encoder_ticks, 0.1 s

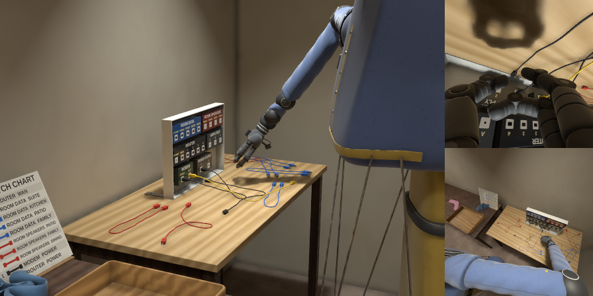R joints 12 97 -68 93 4 9 -5, 531 -845 923, 60 10 -79, -16 99 0, 0, tips 0 -29 171, 15 13 178, -15 -25 119. Torso joints 915. Base. Camera 290 1586 1573, 12 -96 -23, -99 -13 0
2181,3153,1278,3108,2089,2145,1992,0,0,-29,171,15,13,178,-15,-25,119,915,0,0,2048

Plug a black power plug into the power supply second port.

2203,3086,1330,3049,2009,2148,1950,0,0,-28,171,15,13,178,-15,-25,119,915,0,0,2048
